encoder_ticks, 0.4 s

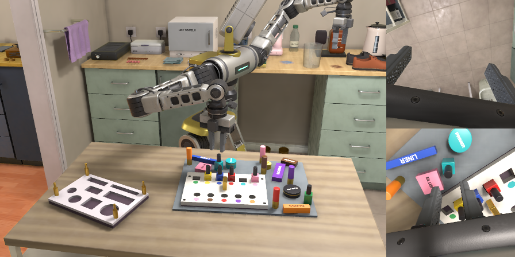R joints 116 103 -101 126 -87 105 -75, 272 -422 108, 0 -1 -100, 99 15 0, 29. L joints -11 131 25 84 130 -102 12, 381 398 326, 0 0 -100, 0 100 0, 110. Torso joints 392. Base. Camera 964 -1427 738, -57 71 -42, 79 61 -2
3368,3219,897,3483,1062,3240,1200,29,1928,3540,2335,3007,3527,885,2186,110,392,0,0,2048

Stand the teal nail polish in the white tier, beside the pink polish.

3363,3218,882,3509,1065,3221,1240,29,1927,3541,2336,3004,3528,883,2184,110,391,0,0,2048
